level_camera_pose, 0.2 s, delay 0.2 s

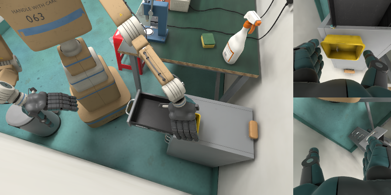R -499 743 313, 47 88 -1, 77 -41 49, 156, tips 0 -96 181, 43 93 184, 14 93 184, -14 93 184, -43 93 184. L 181 769 265, 38 90 -20, 28 9 96, 145, tips 0 87 180, 43 -84 183, 14 -84 183, -14 -84 183, -43 -84 183. Camera 1448, -5 88 47, 100 5 0
R375686328547588499577459549156t500500500i500500500m500500500r500500500l500500500 L545692316538590480528509596145t500500500i500500500m500500500r500500500l500500500

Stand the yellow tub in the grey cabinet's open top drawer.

L545695316538590480528510595145t500499500
